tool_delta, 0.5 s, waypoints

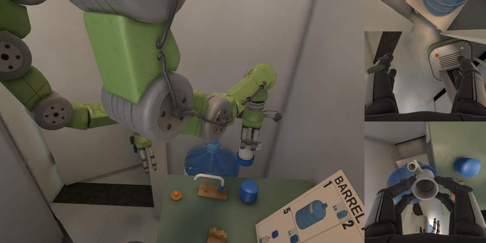R 236 501 632, 0 100 -1, -27 -1 -96, 35, tips 19 -25 146, 18 26 146, -18 25 146, -18 -25 146. L -178 659 726, 0 100 0, 47 0 -88, 126, tips 18 74 147, 18 -74 147, -18 -74 147, -18 74 147. Base. Camera 636, -1 54 84, 100 1 0

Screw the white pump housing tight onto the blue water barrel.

R440461487501500421485t499522492i500466486m500467486r500534485 L499500500500500500500 B500500500
